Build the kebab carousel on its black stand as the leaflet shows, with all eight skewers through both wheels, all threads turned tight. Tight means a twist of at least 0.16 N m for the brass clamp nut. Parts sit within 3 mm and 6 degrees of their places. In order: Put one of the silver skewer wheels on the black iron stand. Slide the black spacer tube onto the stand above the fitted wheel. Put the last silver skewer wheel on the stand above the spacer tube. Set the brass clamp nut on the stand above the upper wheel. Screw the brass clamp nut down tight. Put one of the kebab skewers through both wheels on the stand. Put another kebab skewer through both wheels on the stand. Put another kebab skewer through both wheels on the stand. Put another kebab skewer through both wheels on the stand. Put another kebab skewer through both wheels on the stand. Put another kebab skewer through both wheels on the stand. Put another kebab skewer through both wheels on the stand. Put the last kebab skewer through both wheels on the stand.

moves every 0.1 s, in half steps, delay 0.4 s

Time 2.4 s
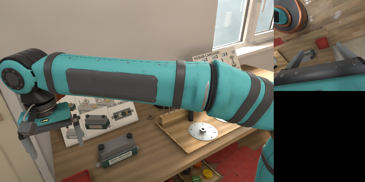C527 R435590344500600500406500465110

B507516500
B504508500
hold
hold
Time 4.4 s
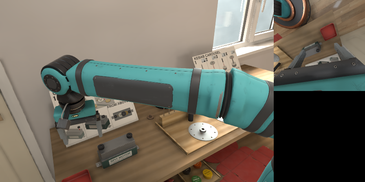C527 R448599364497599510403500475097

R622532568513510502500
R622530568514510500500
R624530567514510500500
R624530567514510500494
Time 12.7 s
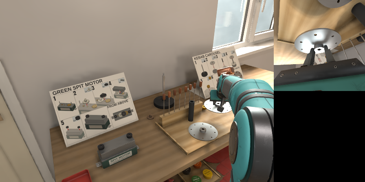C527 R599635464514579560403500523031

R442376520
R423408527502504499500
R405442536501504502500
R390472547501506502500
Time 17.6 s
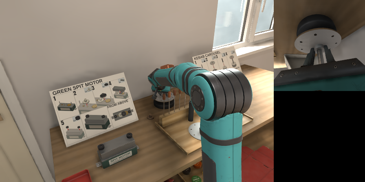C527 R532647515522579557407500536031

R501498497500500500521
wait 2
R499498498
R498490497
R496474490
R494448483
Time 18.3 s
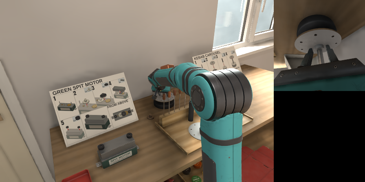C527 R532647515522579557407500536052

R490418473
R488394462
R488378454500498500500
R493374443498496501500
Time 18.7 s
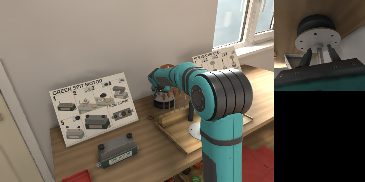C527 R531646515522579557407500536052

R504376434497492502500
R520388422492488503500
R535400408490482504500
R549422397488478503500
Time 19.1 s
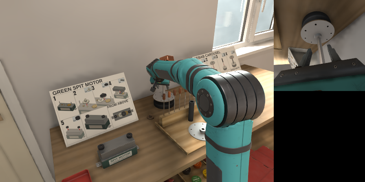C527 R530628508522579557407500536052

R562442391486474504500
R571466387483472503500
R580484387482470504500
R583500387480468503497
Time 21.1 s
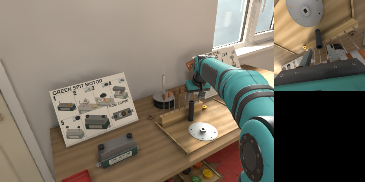C527 R563625457496593538401500489049

R499546517
R498558523
R497556521
R498544515
R498524508
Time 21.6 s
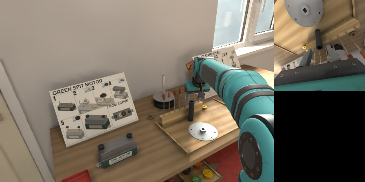C527 R563627459496593538401500489049

R499512503
R498504501
hold
hold
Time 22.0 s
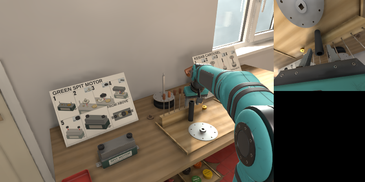C527 R562636462496593537401500489049

R501498497500500500460
R501498497500500500460
R501498497500500500460
hold
hold
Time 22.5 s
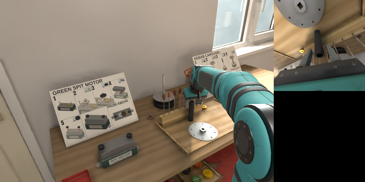C527 R562637463496593538401500489049

R499498498500500500463
hold
hold
hold
hold
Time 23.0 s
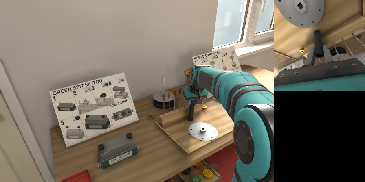C527 R562637463496593537401500489027

R499482498
R499462498
R499430498
R499402498
R497380499
R498366501
R495360503
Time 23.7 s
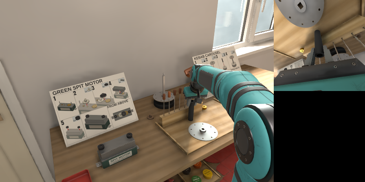C527 R562636463496593537401500489027

R493358504
R488360507
R485360510
R477366516
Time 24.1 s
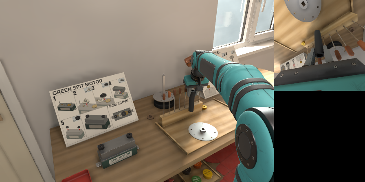C527 R562618463496593537401500489027

R469374522
R455402530
R443432540
R431464559
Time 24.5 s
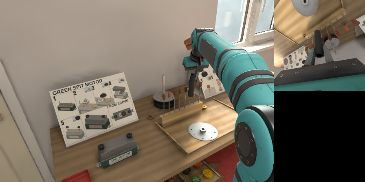C527 R560595464496593537401500489027

R423482576
R420492595
R426494608
R435494616
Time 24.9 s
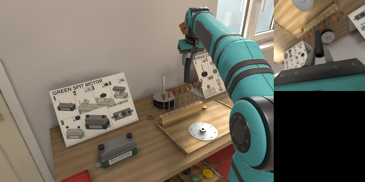C527 R554577469496593537401500489027

R447494623
R457494624
R466496620
R475502600
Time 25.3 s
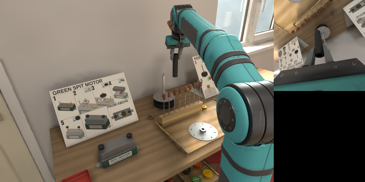C527 R543575481496593537401500489027

R485508575
R491514543
R496514519
R499512506
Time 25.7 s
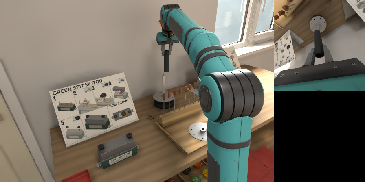C527 R533575504496593537401500489027

hold
hold
R499500498
hold
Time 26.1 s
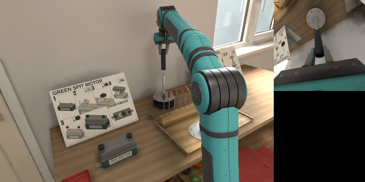C527 R531577515496593537401500489027

hold
hold
R500496496
hold
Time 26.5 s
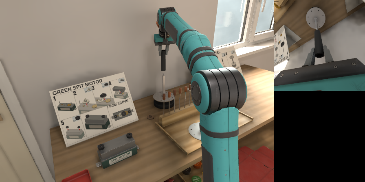C527 R531578515496593537401500489027

hold
R500496496
hold
R500496496
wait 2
R501508497
R501522497
R501534497
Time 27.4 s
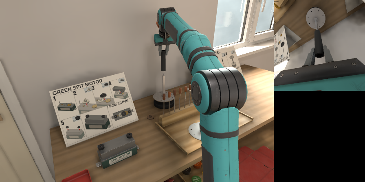C527 R531579515496593537401500489027

R499536498
R499534498
R499528498
R500524496
R500526496
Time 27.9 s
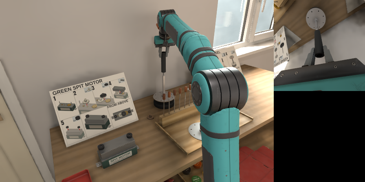C527 R531581515496593537401500489027

R500540496
R499558498
R499576498
R499590498
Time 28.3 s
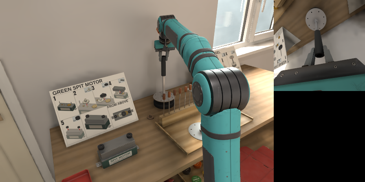C527 R531588515496593537401500489027

R500598496
R500598496
R500588496
R499574498
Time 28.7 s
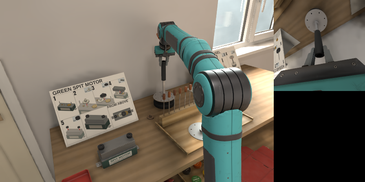C527 R531597515496593537401500489027

R499554498
R501536497
R501518497
R501508497
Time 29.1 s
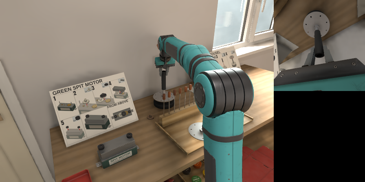C527 R531613515496593537401500489027

hold
hold
hold
hold
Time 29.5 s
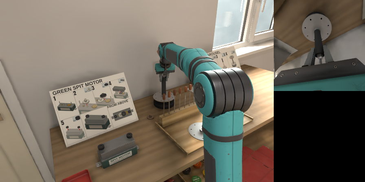C527 R531621515496593537401500489027

R499498498
R497500499
hold
hold
R500500500500500500523
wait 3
R499488494
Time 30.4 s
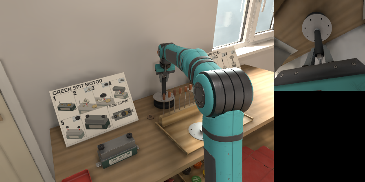C527 R531622515496593537401500489027

R500474488
R502450477
R506424464
R512410443
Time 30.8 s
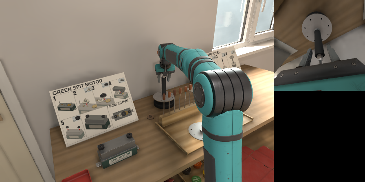C527 R531622515496593537401500489050

R523410420
R538430399500502500500
R550458384497504499500
R558486377
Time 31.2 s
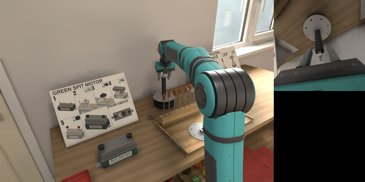C527 R531618513496593537401500489050

R561502375496504500500
R564508373496504500500
R563508371496504500500
R564510373496504498500
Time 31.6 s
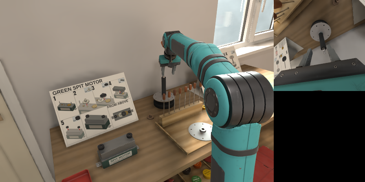C527 R537604498496593537400500490050

R564512373496504498500
R564522375496506498500
R562532377496506500500
R559548383496504500500
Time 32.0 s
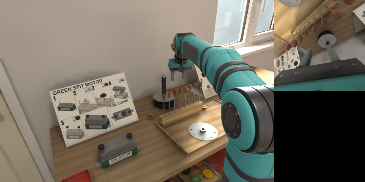C527 R548605477497593535400499492050

R556562390496504500500
R552580402496504498503
R544598416
R537612435497502499500
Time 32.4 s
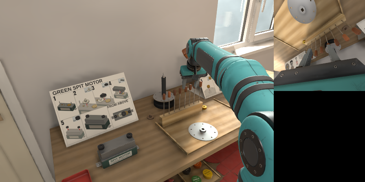C527 R559608457498594534400500495050

R529622452497502499500
R519618470
R512604481
R506578491
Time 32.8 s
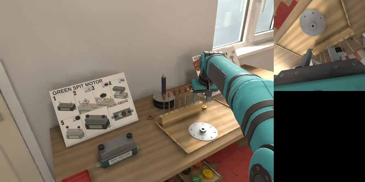C527 R568621440499595532400500497053

R502550496
R502528499
R499514498
R501506497
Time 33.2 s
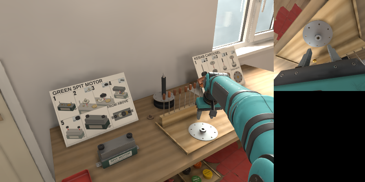C527 R571641434499595531400500498053

hold
hold
hold
R499510503
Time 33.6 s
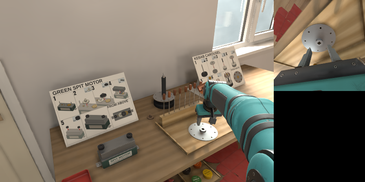C527 R572648434499595531400500498053

R500524507
R500544514
R499554517
R500550514
R499538510
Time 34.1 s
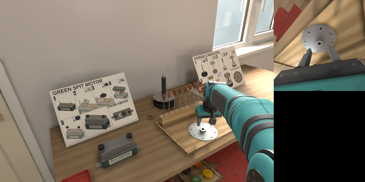C527 R572648434499595531400500498053

R499520506
R499510503
hold
hold
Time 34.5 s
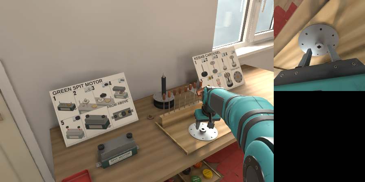C527 R572657437499595531400500498053

hold
R501498497500500500460
R501498497500500500460
R501498497500500500460
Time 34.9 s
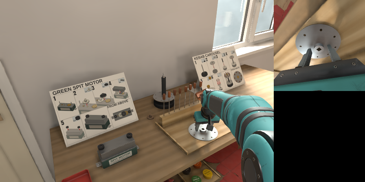C527 R572660438499595531400500498053

R499498498500500500490
R499498498500500500490
R499498498500500500490
hold
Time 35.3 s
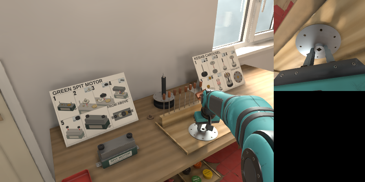C527 R572660437499595531400500498031

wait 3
R502482499
R502462499
R500430500
R498402501
R498378504
R499364506
R497360511
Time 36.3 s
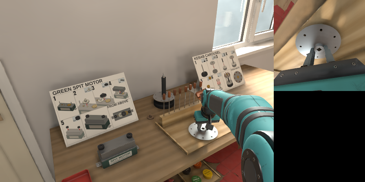C527 R572659438499595531400500498031

R497360518
R495364529500502500500
R492370540
R488388560
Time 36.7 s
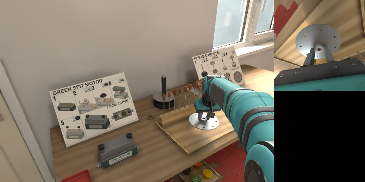C527 R571640438499595531400500498031

R485410578500504500500
R477440599
R470462615501506502500
R461476623501506502500
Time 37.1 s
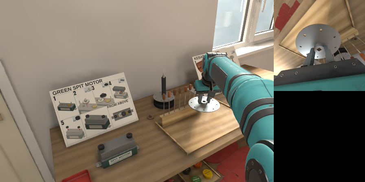C527 R571618443500595531400500499031

R455478625503506501500
R447480623502506499500
R441478621
R432480618500506500500
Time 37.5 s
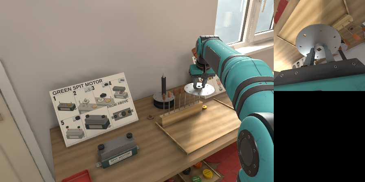C527 R568606455500595530400500501031

R428478615
R423480611503506501500
R418478607503506501500
R416480604503506501500
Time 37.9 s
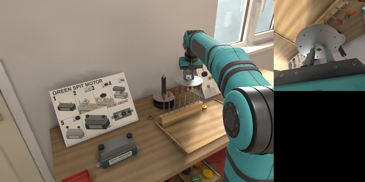C527 R559603479502595530400500505031

R417482597
R426490581500504500500
R442500562
R463508535
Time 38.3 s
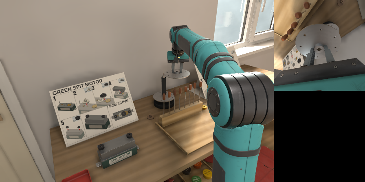C527 R548600496502595530400500507031

R482512516
R492510505
R497506499
hold
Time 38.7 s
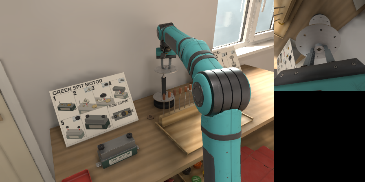C527 R534599513504595530401500511031

hold
hold
hold
R499510498
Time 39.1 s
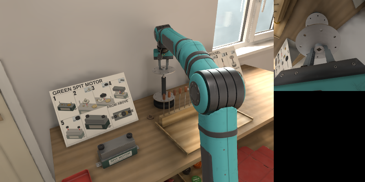C527 R531601515503595531401500511031

R501524497
R501536497
R501538497
R499534498
R499528498
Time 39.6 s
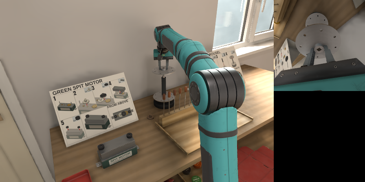C527 R531601515503595531401500511031

R498524497
R500520496
R501516497
hold
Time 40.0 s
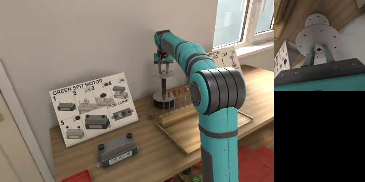C527 R532608515503595531401500511031

R499502498
hold
hold
R501500497500500500521
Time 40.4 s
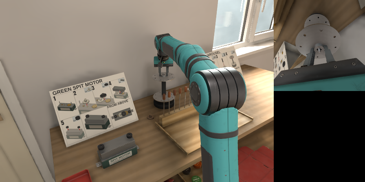C527 R531612515503595531401500511031

hold
hold
hold
R500488496
R498472489
